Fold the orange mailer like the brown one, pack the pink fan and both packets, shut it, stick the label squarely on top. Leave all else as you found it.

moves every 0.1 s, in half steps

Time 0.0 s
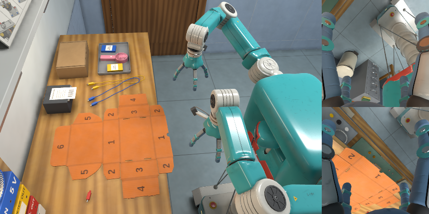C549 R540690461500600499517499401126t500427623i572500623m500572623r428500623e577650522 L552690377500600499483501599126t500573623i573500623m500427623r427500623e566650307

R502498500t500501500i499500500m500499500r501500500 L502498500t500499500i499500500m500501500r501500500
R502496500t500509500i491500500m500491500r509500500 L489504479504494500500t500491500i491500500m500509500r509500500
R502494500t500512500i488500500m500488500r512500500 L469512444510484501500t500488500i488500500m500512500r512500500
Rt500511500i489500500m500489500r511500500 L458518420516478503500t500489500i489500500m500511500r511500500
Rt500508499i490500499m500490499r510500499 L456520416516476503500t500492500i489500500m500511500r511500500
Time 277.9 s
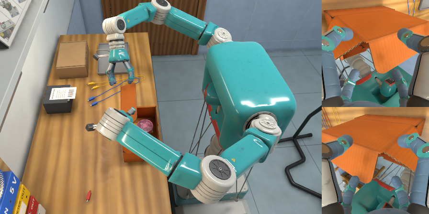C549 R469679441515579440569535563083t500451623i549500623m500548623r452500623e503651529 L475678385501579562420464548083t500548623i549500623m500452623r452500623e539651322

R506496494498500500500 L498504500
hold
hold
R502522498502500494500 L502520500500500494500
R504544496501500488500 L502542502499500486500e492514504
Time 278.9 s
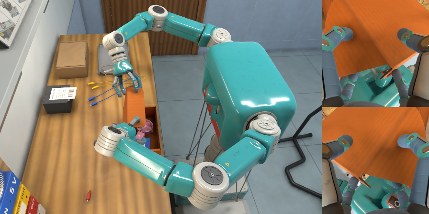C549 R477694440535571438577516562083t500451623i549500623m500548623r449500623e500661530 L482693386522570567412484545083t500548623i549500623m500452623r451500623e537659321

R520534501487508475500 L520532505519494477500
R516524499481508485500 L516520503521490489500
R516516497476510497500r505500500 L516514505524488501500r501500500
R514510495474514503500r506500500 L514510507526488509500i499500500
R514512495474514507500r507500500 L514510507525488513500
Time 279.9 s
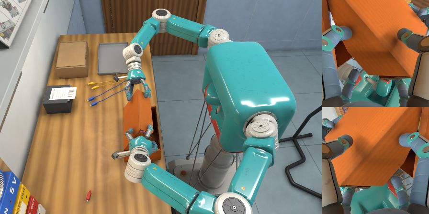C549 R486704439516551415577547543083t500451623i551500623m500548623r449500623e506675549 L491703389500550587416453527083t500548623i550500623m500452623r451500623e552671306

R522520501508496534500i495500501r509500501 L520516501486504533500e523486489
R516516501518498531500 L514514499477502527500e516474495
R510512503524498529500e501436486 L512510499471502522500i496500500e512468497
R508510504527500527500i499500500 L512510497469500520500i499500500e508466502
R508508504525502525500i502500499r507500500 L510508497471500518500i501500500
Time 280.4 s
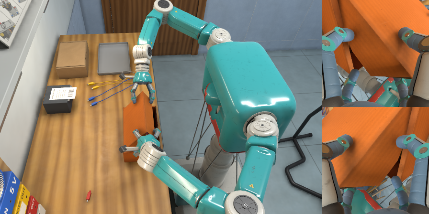C549 R489708440504566425563557553083t500451623i546500624m500548623r452500623e507662548 L494707388489566574428443540085t500550623i547500623m500452623r451500623e557664305

R506504504517500515500 L508504498483500511500
R502500502506500506500r506500500
R498500500 L500500500498500500500
Rt500501500r505500500
Lt500497499
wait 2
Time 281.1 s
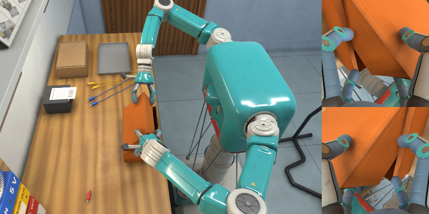C549 R490709441498571430559557557084t500451623i549500623m500548623r452500623e508657546 L495708388485571569431443544085t500550623i548500623m500452623r451500623e558662305

R504506502509502514500r504500500 L508506500489498511500t500497500
R508514502519502525500t500501500 L512514499477496521500
R512518501520504531500 L514518499475494525500
R510522501518504531500 L510520499477494525500
R508520502517506523500 L510518501479496519500t500497501
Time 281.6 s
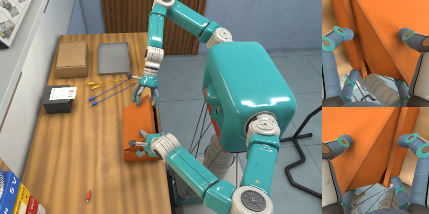C549 R491713441483577439550560562084t500451623i549500623m500548623r452500623e508648541 L496712387471577557438440551084t500549623i548500623m500452623r451500623e560658305

R508516502517508515500r504500500 L510514501481494511500
R508514502515506509500 L510514501484494505500
R510512501510504501500t500499500i503500500m500504500r501500500 L512514501488496499500t500501500i504500499m500497500r497500500
R514508501511504485500t500499500r499500500 L516508499491498484500t500502500i504500500
R518502505513504473500t500498500i504500500m500505500r498500500 L520504497494498470500t500503500i504500500m500496500r496500500
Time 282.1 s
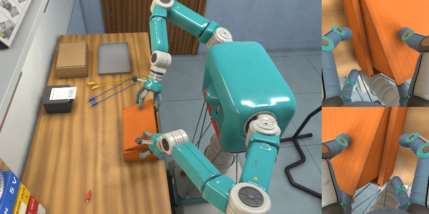C549 R494718443476584451550554568089t500448623i550500623m500550623r451500623e506646535 L499717387466584543438446557087t500550623i550500623m500450623r450500623e558656306

R516500505515504471500t500498500i504500500m500504500r497500500 L518500497492498468500t500504500i504500500m500496500r496500500
R514500503515502473500t500498500i504500500r495500500 L516500499490498470500t500503500m500496500
R514502503515502477500t500497500i504500500m500504500r493500500 L512502499489498475500t500504500i505500500m500495500r496500500
R512506503515502481500i503500500 L512504499489498479500
R510506501515500487500t500499500 L510506499487500485500m500498500e477488519
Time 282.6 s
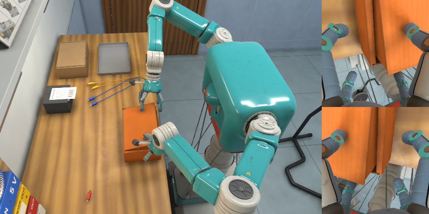C549 R498719444495593464561531572100t500442623i555500623m500556623r444500623e505646531 L504718386489593534425469559101t500558623i556500623m500444623r445500623e552655310

R508506500516500493500 L506506500488500493500i501500500
R506510500512500499500 L504510500490500497500t500499500r499500500
R504514500t500502501 L504514500494500498500
R502514500502500500500t500503501 L502512500t500498500
R502510500 L502508502
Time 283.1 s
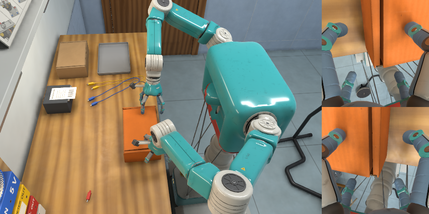C549 R499722445497596472562524574102t500441623i556500623m500556623r443500623e504646527 L505721386492596527424477560102t500558623i557500623m500444623r444500623e549654313

R502504500502500500500t500504501
Lt500498500
Rt500504501
Rt500505500
R502494502t500507500i496500500m500496500r504500500 L502492500498498500500t500494501i497500500m500504500r504500500
R496458502502500502500t500514500i488500500m500488500r511500500e512474505 L500460500496490498500t500487501i489500500m500512500r512500500
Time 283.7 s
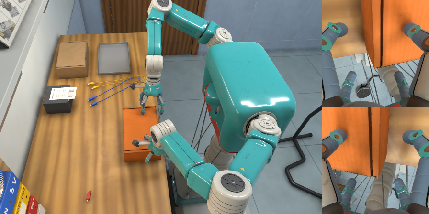C549 R499722445497596472562524575099t500443623i556500623m500556623r444500623e504646527 L505722386492596527424477560099t500556623i556500623m500444623r444500623e548654313

R486420505502500508500r512500500e523456511 L494428502494482498500i489500500m500512500
R470414510503502520500t500508500i488500500m500488500r512500500e527454513 L482418507492474498500t500492500i489500500m500512500r512500500
R455432516504506530500t500504500i488500500m500488500r512500500e525460511 L469428512490470497500i488500500m500512500r512500500
R441456521504506534500t500503500i488500500m500488500r512500500e520468509 L445452517490472497500t500497499i488500500m500512500r512500500
R435470521504504536500t500505500i488500500m500488500r512500500 L433474520492478498500t500496500i488500500m500512500r512500500
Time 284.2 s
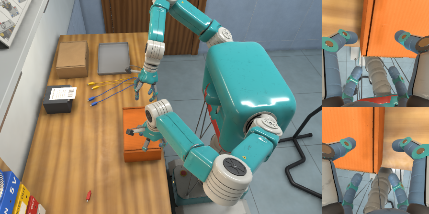C549 R488705448477594475559534574068t500456623i538500623m500538623r461500623e511635530 L497704388489598517411483542068t500544623i539500623m500462623r462500623e545644320

R433480522506504536500t500511500i488500500m500488500r512500500 L457490514494486498500t500489500i488500500m500512500r512500500
R431484524506506536500t500512500i487500500m500487500r513500500 L486494505t500488500i487500500m500512500r513500500
R431486524506506536500t500512500i494500500m500494500r506500500 L500496500500500502500t500488500i489500500m500505500r506500500
R431486524504506538500t500512500i494500500m500494500r506500500 Lt500487500i494500500m500506500r506500500
R429488524504504538500t500503499i495500498m500495498r505500498 Lt500498499i496500499m500504499r504500499
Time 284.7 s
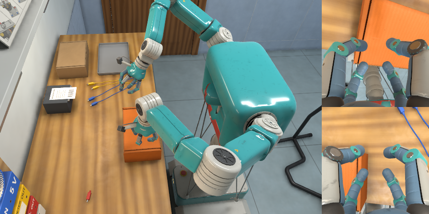C549 R468701454445582482548549573039t500472623i525500624m500525623r475500624e512633530 L491703390489598514409484538040t500528624i524500624m500475623r475500623e541644325

R431488524506504536500t500505498i488500496m500489496r512500496e498504498 Lt500495498i491500497m500511497r511500497
R431488524506506536500t500501500i499500500m500499500r501500500e496504494 Lt500498499i498500499m500502499r502500499
R431488524504506536500t500505499i496500499m500497499r503500499 Lt500493499i494500498m500504498r505500498
R431488524504504536500t500505499i496500499m500496499r503500499 Lt500494499i495500498m500504498r504500498
R429490526506504534500t500499501i502500501m500502501r499500501 Lt500502501i502500501m500498501r498500501
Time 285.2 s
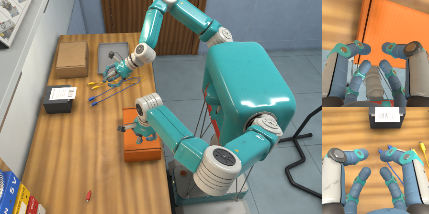C549 R449698460423562487535559573028t500477622i518500622m500519622r481500622e510637530 L491703390489598514409484538027t500521622i518500622m500481621r482500621e541644325

R421486526505504526500t500501500i499500500m500498500r503500500 Lt500499500i499500500m500502500r502500500
R419484526503502516500t500500501i506500502m500505502r496500502e490518499 Lt500502501i505500502m500496502r495500502
R449490519500500508500i504500501e496508498 Lt500500501
Rt500500501
Lm500498501
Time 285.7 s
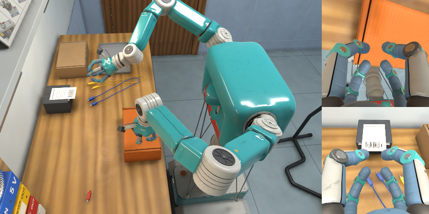C549 R431696466413549491526562574028t500479623i520500623m500521623r480500623e508640530 L491703390489598514409484538029t500522623i520500623m500480622r480500623e541644325

hold
R502496500
hold
hold
R502496498
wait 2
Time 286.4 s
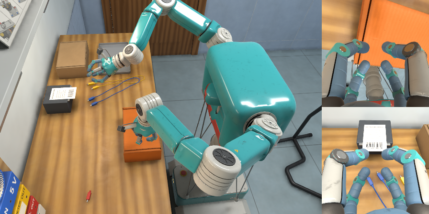C549 R431695466413548490526562574030t500478623i521500623m500522623r479500623e508640530 L491703390489598514409484538030t500522623i521500623m500479623r479500623e541644325

hold
R486524499
R470550496500500498500
R462562494
R462560492500500498500 L502498500
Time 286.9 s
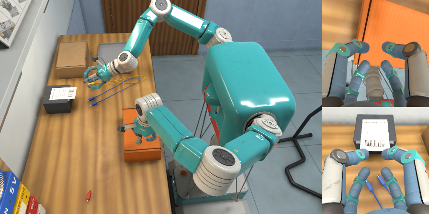C549 R424706465414550491527561574030t500478623i521500623m500522623r479500623e504647527 L491703390489598514409484538030t500522623i521500623m500479623r479500623e541644325

R464558492e478542469
R464556492
R458552494502500498500
R452544495
R454522494
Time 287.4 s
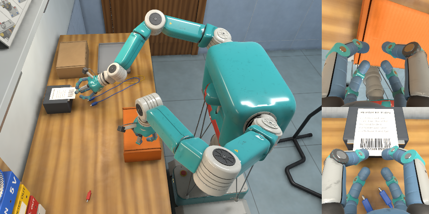C549 R412721463415551491528560575030t500478623i521500623m500522623r479500623e498660518 L491703390489598514409484538030t500522623i521500623m500479623r479500623e541644324

R462504494t500505500i496500500m500496500r504500500
R476496497m500495500r505500500
R488492499t500506500i495500500m500495500r505500500
R496490500t500506500i495500500m500495500r505500500
R500490500t500506500i495500500m500495500r505500500
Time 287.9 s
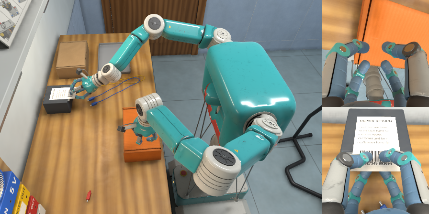C549 R407720462415551491528560575017t500486623i516500623m500516623r484500623e497663514 L491703390489598514409484538030t500522623i521500623m500479623r479500623e541644324

R500488500t500506500i495500500m500495500r505500500
R500486500t500506500i495500500m500495500r506500500
R500488500t500506500i495500500m500494500r506500500
R500488500t500506500i495500500m500494500r506500500
R500490500i494500500m500494500r506500500
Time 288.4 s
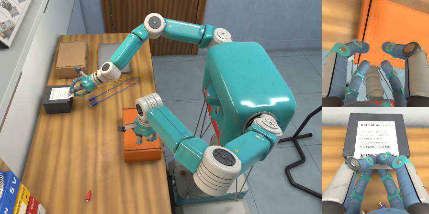C549 R406718462414551491528560575003t500493625i510500624m500510624r491500624e498662514 L491703390489598514409484538030t500522623i521500623m500479623r479500623e541644324

Rt500500499i494500500r505500499
R500496502i493500499m500499498r502500498
R500494502t500510495i490500494m500489494r512500493
R504482502t500517491i482500487m500481488r520500487
R508464502t500521487i476500480m500475482r527500481e508470504
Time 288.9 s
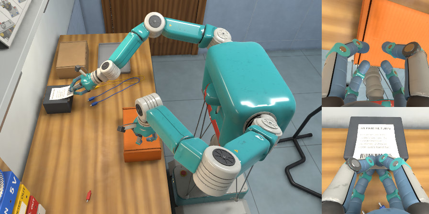C549 R406715462414551491528560574000t500494624i506500623m500507623r493500623e498660515 L491703390489598514409484538030t500522623i521500623m500479623r479500623e541644324

R514446501i476500482
R522432501t500515491i484500489m500483489r518500488
R532432504r518500489
R544438506
R552446505
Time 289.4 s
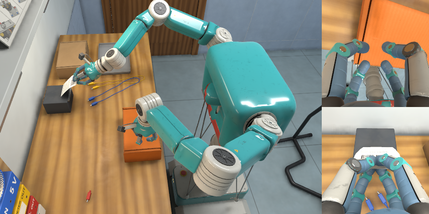C549 R415699463414551491528560575000t500494624i507500623m500506623r494500623e502648520 L491703390489598514409484538030t500522623i521500623m500479623r479500623e541644324

R552454505
R534472504e515472515
hold
R502496500
hold
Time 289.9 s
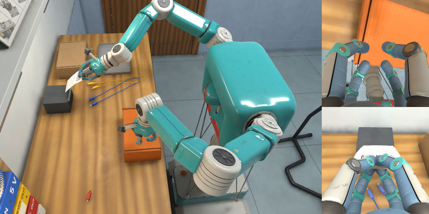C549 R420695464415551491528560575000t500494624i507500623m500506623r494500623e505642523 L491703390489598514409484538030t500522623i521500623m500479623r479500623e541644324

R508496498500498500500
R534494490498490500500
R561492483498480500500
R565492485500472500500
R557492487500466500500e520488545
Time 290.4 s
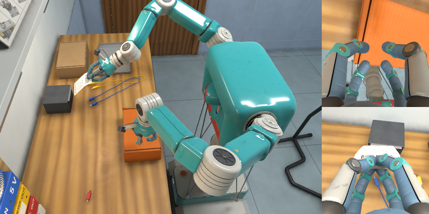C549 R432694460417551476515561578000t500494624i507500623m500506623r494500623e508640530 L491703390489598514409484538030t500522623i521500623m500479623r479500623e541644324

R551494487500462500500m500484490e520492545
R549494487498462500500e518498545
R549494487498462500500e518498541
R551494487500462500500e518498537
R551494487500462502500e518498533
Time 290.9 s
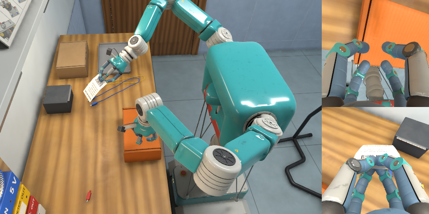C549 R446693456431550448486562578000t500494624i507500623m500507623r494500623e513639541 L491703390489598514409484538030t500522623i521500623m500479623r479500623e541644324

R549494487498462502500e517494527
R550494489498462500500e517492519
R549492487500462500500t500516490r517500489
R549494487500464500500
R549494485500464500500
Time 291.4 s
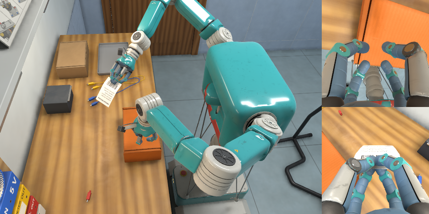C549 R460692451453549426460562567000t500494624i507500623m500507623r494500623e518635546 L491703390489598514409484538030t500522623i521500623m500479623r479500623e541644324

R549494487500462500500
R549494487500462502500
R547494486500462502500
R547496484500462500500
R547498480500462500500
